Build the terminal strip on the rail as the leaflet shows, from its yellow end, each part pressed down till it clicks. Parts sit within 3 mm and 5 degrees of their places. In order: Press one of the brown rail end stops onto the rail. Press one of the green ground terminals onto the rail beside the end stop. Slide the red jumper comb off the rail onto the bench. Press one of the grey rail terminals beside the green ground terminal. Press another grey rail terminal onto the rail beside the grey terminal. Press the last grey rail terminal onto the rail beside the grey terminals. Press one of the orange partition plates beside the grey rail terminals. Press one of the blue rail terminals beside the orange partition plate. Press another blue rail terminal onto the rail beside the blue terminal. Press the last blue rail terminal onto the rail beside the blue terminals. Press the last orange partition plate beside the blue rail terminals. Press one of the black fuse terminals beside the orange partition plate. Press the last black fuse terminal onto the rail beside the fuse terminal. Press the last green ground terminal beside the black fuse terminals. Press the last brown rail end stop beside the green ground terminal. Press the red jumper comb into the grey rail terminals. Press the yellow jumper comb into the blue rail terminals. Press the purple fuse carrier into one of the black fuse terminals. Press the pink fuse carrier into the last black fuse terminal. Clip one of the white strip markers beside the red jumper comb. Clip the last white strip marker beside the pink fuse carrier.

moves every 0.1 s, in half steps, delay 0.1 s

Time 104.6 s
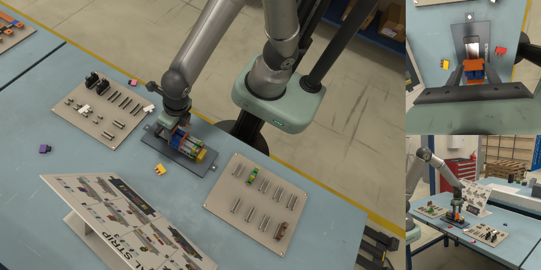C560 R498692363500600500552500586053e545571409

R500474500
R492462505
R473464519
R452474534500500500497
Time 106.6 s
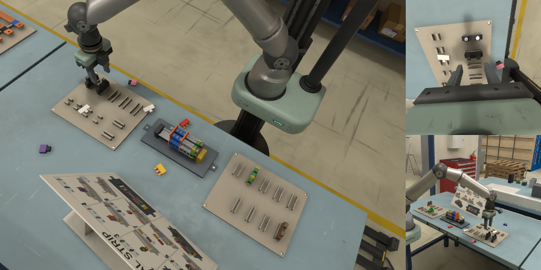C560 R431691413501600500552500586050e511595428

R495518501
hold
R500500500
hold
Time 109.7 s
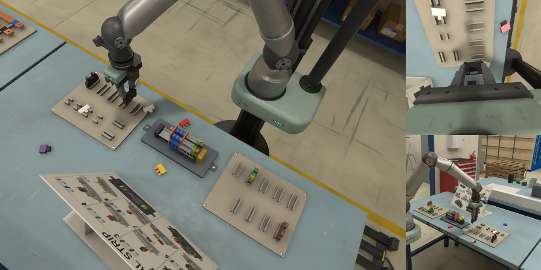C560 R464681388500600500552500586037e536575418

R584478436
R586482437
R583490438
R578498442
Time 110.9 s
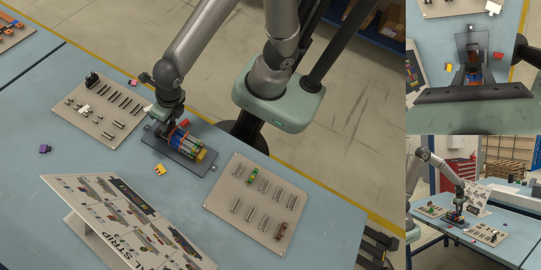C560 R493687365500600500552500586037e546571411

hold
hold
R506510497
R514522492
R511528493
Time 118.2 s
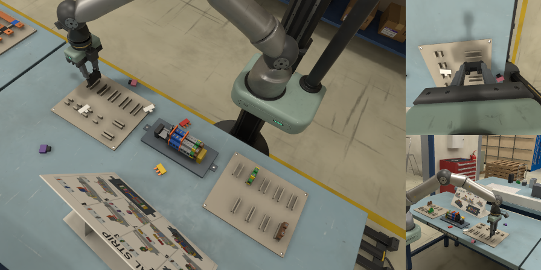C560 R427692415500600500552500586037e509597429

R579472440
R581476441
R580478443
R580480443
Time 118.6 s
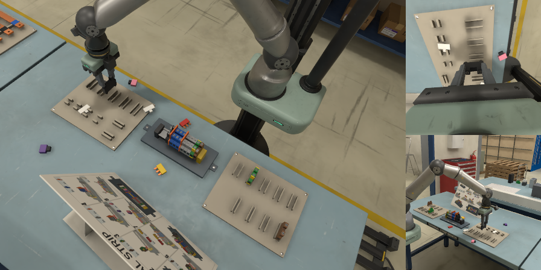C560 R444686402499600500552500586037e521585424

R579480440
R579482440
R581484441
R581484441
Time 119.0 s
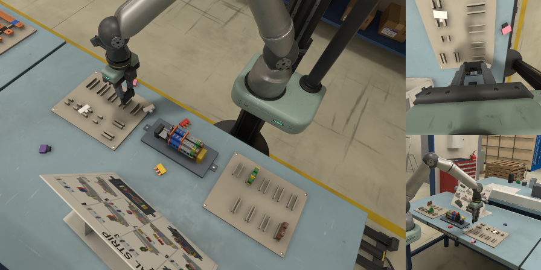C560 R462682389500600500552500586037e533576419

R581486441
R582488439
R582492439
R578496442
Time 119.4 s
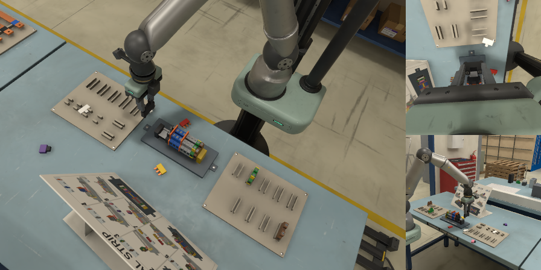C560 R480680375500600500552500586037e544571415

R565508453
R548520466
R525532482
R509538493
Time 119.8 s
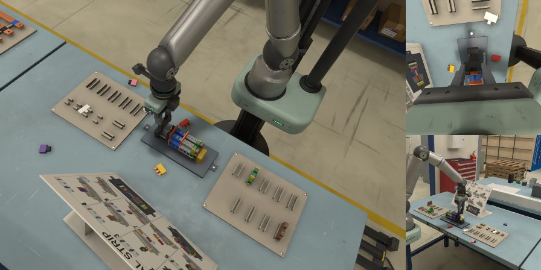C560 R491684367500600500552500586037e547570412

R501526498
R500510500
hold
hold
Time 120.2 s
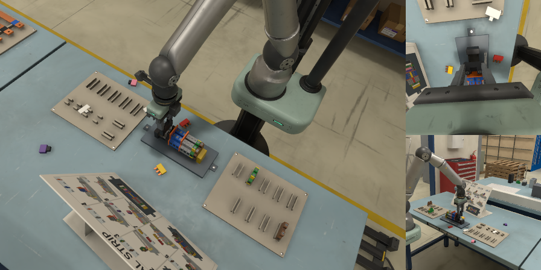C560 R491687367500600500552500586037e545571411

hold
R506510497
R513522494
R512528495
R506530497
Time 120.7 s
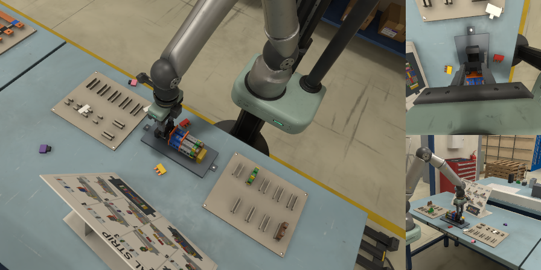C560 R493690366500600500552500586037e544572410

R501528498
R501526498
R503522499
R503520499
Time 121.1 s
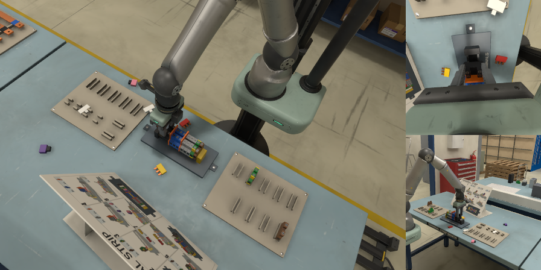C560 R493696366500600500552500586037e541573409

R503520499
hold
R503508499
R503498499
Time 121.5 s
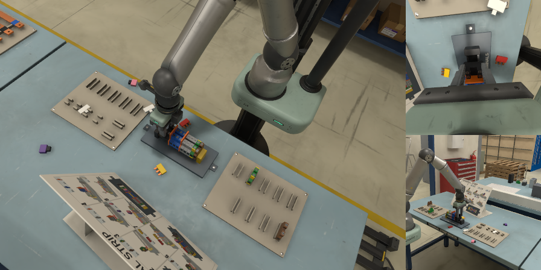C560 R493696366500600500552500586037e541573409

R503496499
hold
hold
R500500500
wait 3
R500500500500500500513
hold
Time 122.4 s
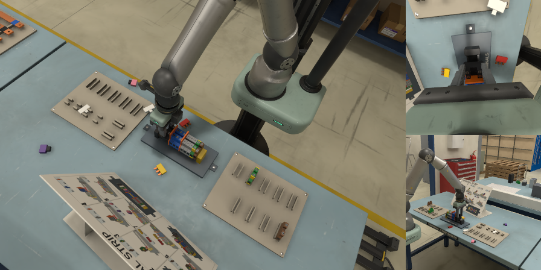C560 R493696366500600500552500586037e541573409

hold
hold
R502492501
R503472499
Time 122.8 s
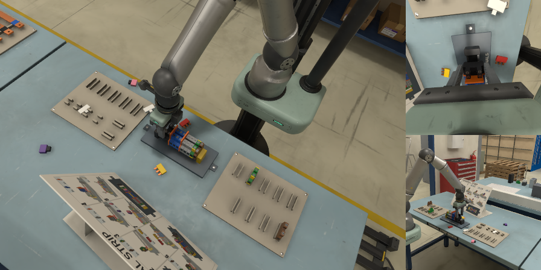C560 R493695366500600500552500586050e541573409

R513458494
R535460484
R559468475
R579476465
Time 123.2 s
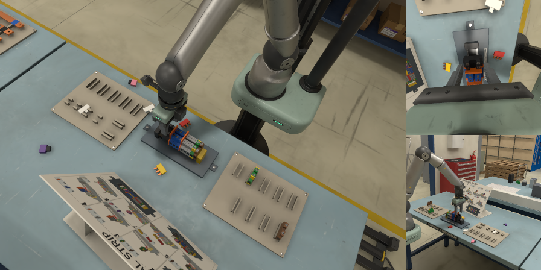C560 R498687364500600500552500586050e550569410

R592482459
R595488456
R596490455
R597492457
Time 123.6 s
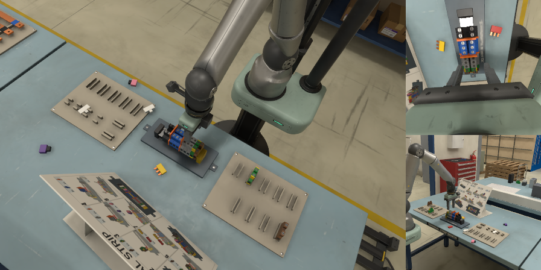C560 R518684354500600500552500586050e561566409

R597496457
R597498457
R598502456
R597508457
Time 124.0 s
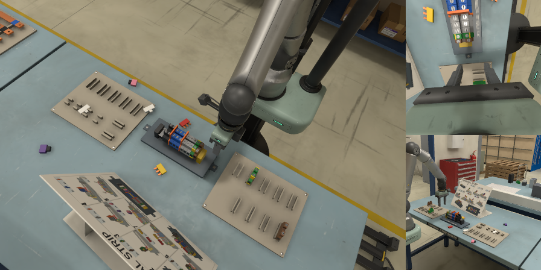C560 R539683345499600500552500585050e567565407

R592516459
R586526460
R570538467
R542550480
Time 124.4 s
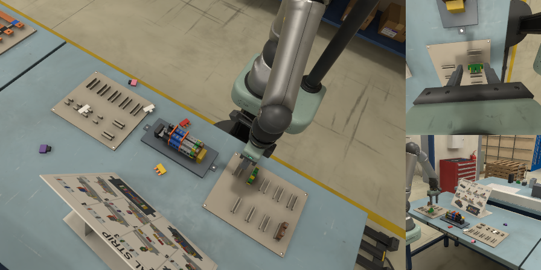C560 R559687335500600500552500586050e566567399

R517546494
R505524499
hold
hold
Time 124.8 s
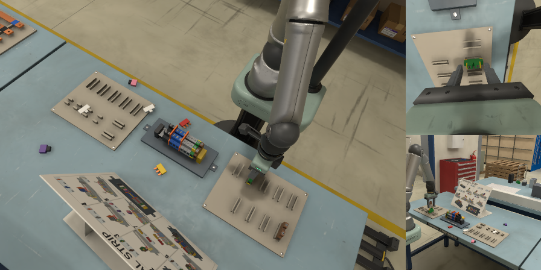C560 R563695334500600500552500586050e564569395

hold
hold
R500514500
R500528500
R500532500
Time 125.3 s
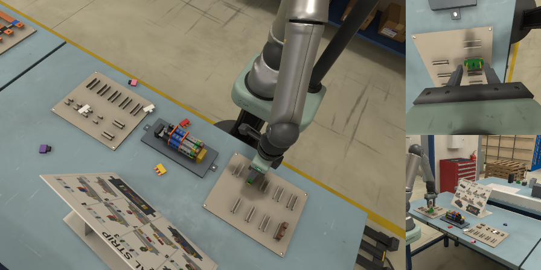C560 R563697334500600500552500586050e563570392

R500526500
R499516502
hold
hold
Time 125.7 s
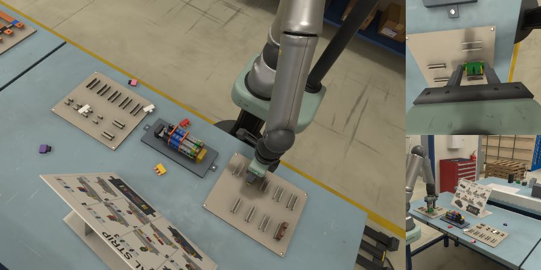C560 R563701334500600500552500586050e562572390

R501500498500500500460
R501500498500500500460
R500500500500500500463
hold
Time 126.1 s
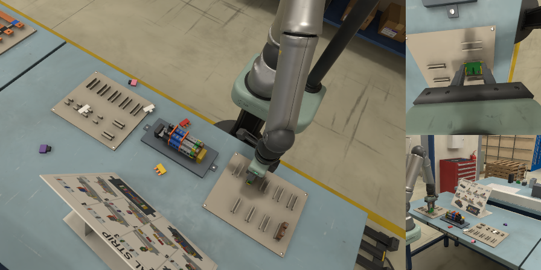C560 R563701334500600500552500586037e562572390

hold
hold
R500478500
R496456502
R478442510
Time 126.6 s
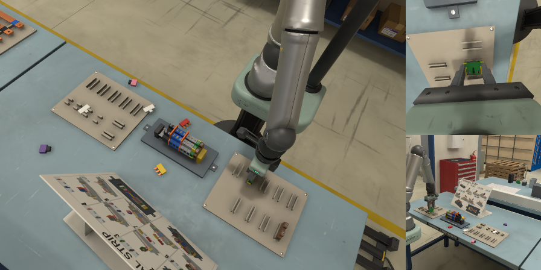C560 R563697334500600500552500586037e563570393

R457440518
R432444529
R415454538
R408464541
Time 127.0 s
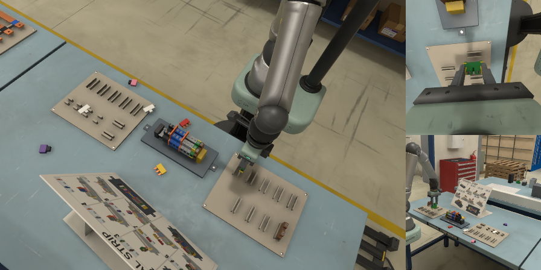C560 R549685340500600500552500586037e567566405

R407470543
R405474544
R405478544
R405480544
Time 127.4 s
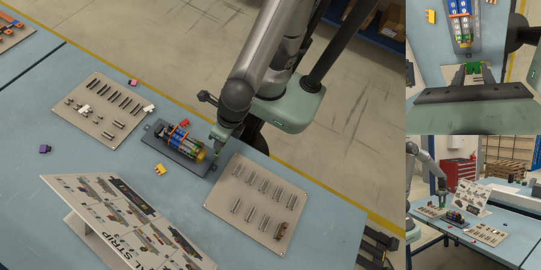C560 R528679350500600500552500586037e566565411

R405482544
R403486543
R403490543
R402496544
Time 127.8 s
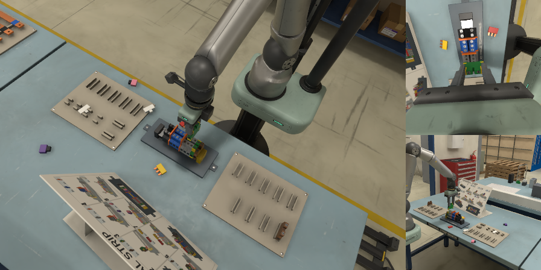C560 R507675360500600500552500586037e560566412

R406506545
R420522537
R440538527
R466550515e454520499
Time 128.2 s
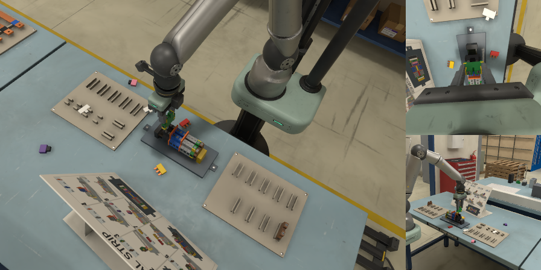C560 R490680368501600500552499586037e549569412

R488552505
R500532500
hold
hold
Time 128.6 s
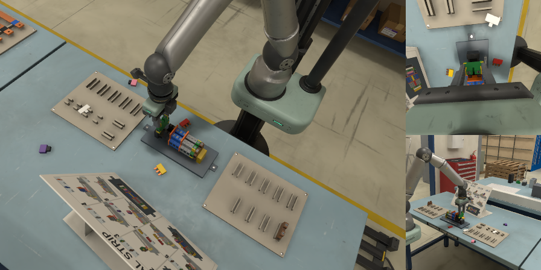C560 R488687369500600500552500586037e544572412

R500500500
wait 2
R508510495e490492494
R514522492
R511530493
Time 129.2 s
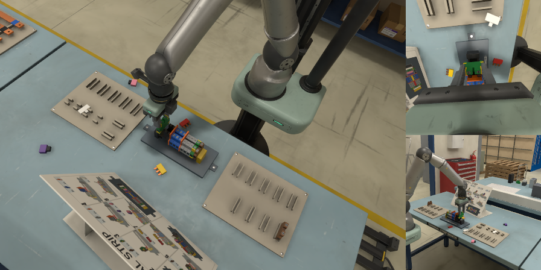C560 R489689368500600500552500586037e542571410

R506532497
R501528498
R501524498
R501520498
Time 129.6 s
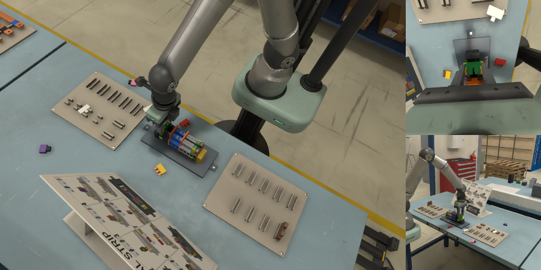C560 R490695368500600500552500586037e539573409

R503522499
hold
R503520499
R503510499
R503500499
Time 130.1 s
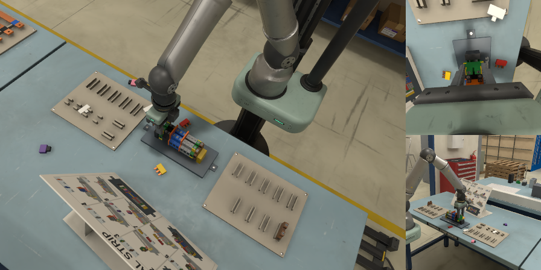C560 R490696368500600500552500586037e539573409

R503498499
hold
hold
R500500500
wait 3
R500500500500500500511
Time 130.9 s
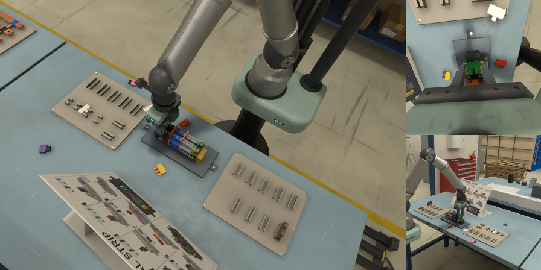C560 R490696368500600500552500586037e539573409

hold
hold
hold
R500492500
R503472499
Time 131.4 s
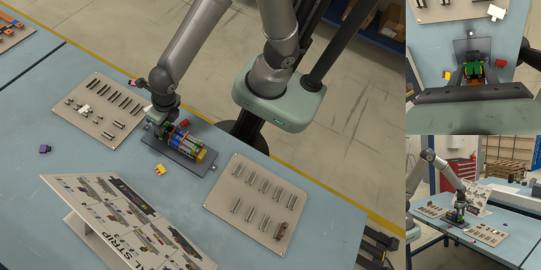C560 R490695368500600500552500586048e539573409

R509456493
R524452479
R542458464
R563470449
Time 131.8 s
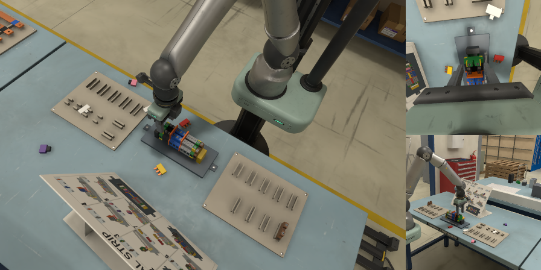C560 R494686364500600500552500585048e547569410

R573482439500500500506
R578490435
R580496436
R578500435
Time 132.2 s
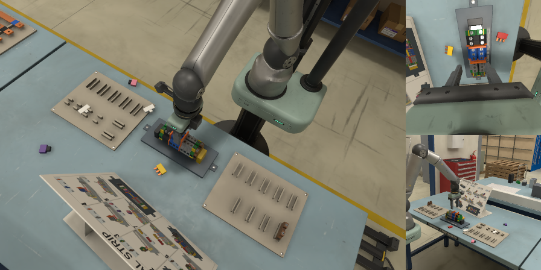C560 R510683351499600500552500586054e554567406

R578500435
R578502435
R578504435
R580506436
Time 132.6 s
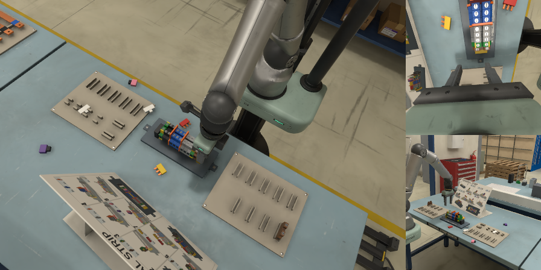C560 R527683336499600500552500585054e557568400

R580506436
R578506435
R578508435
R578508435
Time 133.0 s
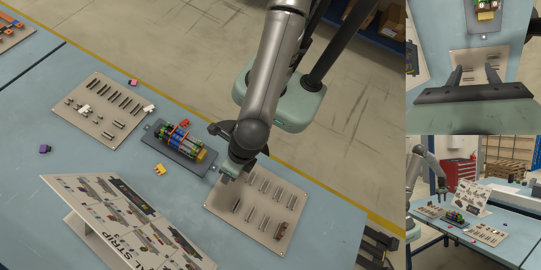C560 R544684322499600500552500586054e558571391

R580510436
R580512436
R577512436
R577514436
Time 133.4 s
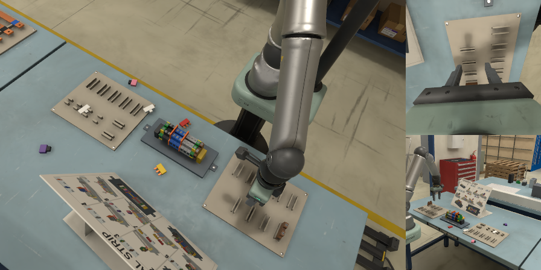C560 R562686307500600500552500586054e561576379

R576518438
R571522442
R558526453
R534532469
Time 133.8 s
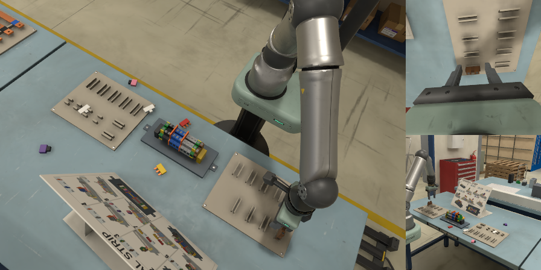C560 R577691294499600501552500586054e566583367

R515530486
R504516498
R500504500
hold
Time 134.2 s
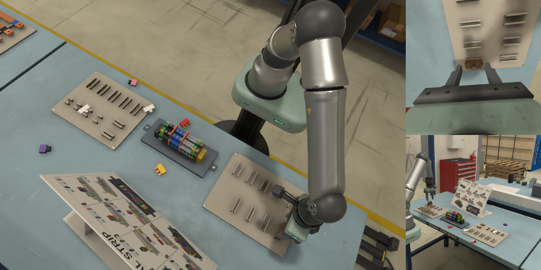C560 R581696291500600500552500586054e566585364

hold
hold
R500512500
R500526500
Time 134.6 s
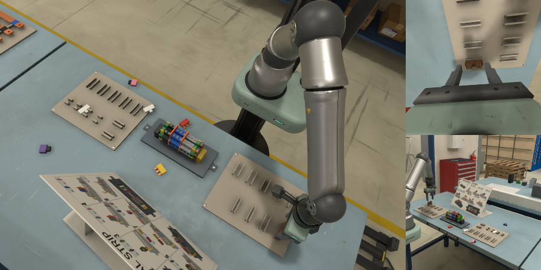C560 R581696291500600500552500586054e566586363

R500530500
R500524500
R500514500
hold
